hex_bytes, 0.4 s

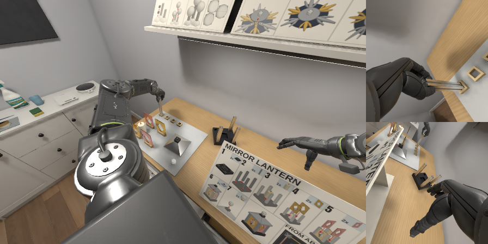R 413 413 241, 0 100 0, -45 0 89, 81, tips 13 -10 103, 18 89 104, 3 90 105, -11 90 102, -24 88 86. L -171 500 751, -27 94 21, -61 0 -79, 13, tips 13 -26 104, 18 -51 106, 3 -52 105, -11 -46 103, -23 -48 92. Base. Head 52 44. Camera 654, 0 69 72, 100 0 0

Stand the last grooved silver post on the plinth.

800800800800800800000800800800800800800800800800800800800800800800A4E75D66C88E800992FFE800800800800800800800800800800800800800800800800800800800800
